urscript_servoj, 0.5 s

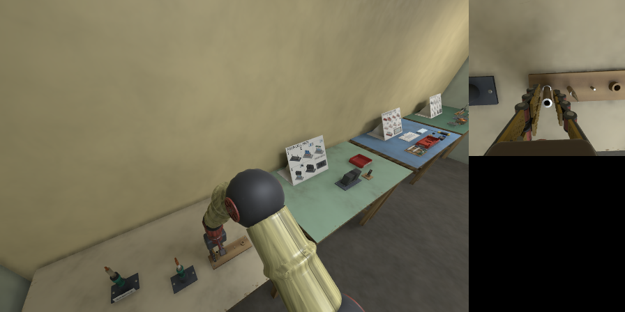R joints -20 12 38 103 0 27 4, 472 166 58, -1 0 -100, 29 -96 0, 24. Torso joints 244. Base. Camera 63 174 933, 80 -18 -58, -22 -98 0
servoj([-0.3572, 0.2108, 0.6577, 1.8007, -0.0015, 0.4754, 0.0627])
rq_move(208)
set_torso([0.244])
set_base([0.000, 0.000, 0.0000])

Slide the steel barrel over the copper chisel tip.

rq_move(255)
set_base([0.000, 0.000, 0.0001])
